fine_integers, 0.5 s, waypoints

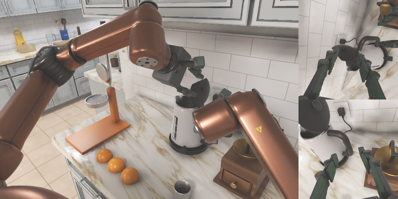R 680 34 1133, 73 34 -59, 42 -91 0, 55. L 666 106 1273, 79 4 -62, -62 2 -79, 50. Camera 138 -228 1545, 62 64 -46, 69 -72 -7
67998,3379,113302,-25787,-5724,-13000,5520,66562,10551,127335,-16690,16667,-7716,4994

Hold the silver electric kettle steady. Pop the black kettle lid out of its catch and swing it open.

done
